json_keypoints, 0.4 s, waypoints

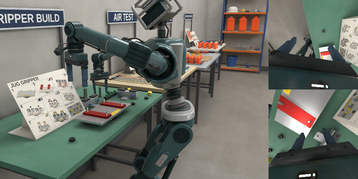R 397 -153 118, -10 18 -98, 91 41 -2, 62. L 381 383 316, 0 0 -100, 71 -71 0, 110. Base. Camera 65 1425 578, 7 -96 -27, -100 -8 0
{"right": {"points": [409.3, -174.1, 235.4, 360.1, -169.5, 118.7, 434.6, -136.4, 117.1]}, "left": {"points": [381.0, 383.2, 436.1, 427.1, 336.9, 316.3, 335.2, 428.8, 315.9]}, "base": [0.0, 0.0, 0.000]}

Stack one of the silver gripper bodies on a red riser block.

{"right": {"points": [462.8, -202.6, 231.5, 420.8, -190.1, 112.6, 501.9, -199.4, 111.0]}, "left": {"points": [381.1, 383.2, 435.8, 427.2, 336.9, 316.0, 335.3, 428.8, 315.6]}}
